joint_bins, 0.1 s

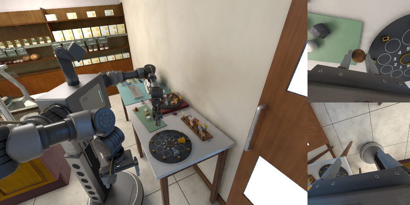R joints 135 52 -130 129 -71 18 -137, 410 -360 1141, 0 0 -100, -88 -47 0, 110. L joints 90 35 -114 110 -67 -8 15, 462 252 928, 0 0 -100, 52 -86 0, 38. Torso joints 834. Base. Camera 628 -663 1667, -17 85 -50, 99 14 -9

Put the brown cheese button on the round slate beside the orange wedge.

128 128 128 128 128 128 127 255 127 115 130 104 128 137 119 83 128 128 128 128
